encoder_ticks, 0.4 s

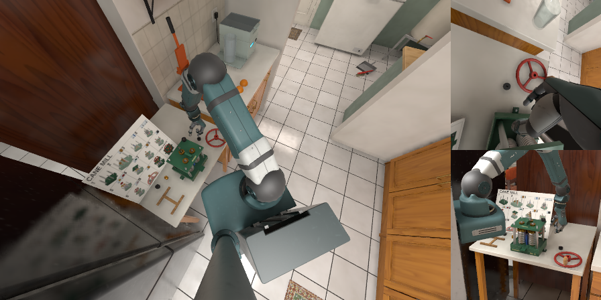R joints -15 51 98 40 95, 521 155 146, -22 56 -80, 5 -81 -59, 24, tips 15 19 125, 15 74 126, 6 43 74. Torso joints 858. Base. Camera -2 151 929, 41 -15 -90, -35 -94 0
1881,2629,3162,2499,3126,24,15,19,125,15,74,126,6,43,74,858,0,0,2048

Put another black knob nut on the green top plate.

1872,2790,2941,2718,3519,24,15,19,125,15,74,125,6,43,75,858,0,0,2048
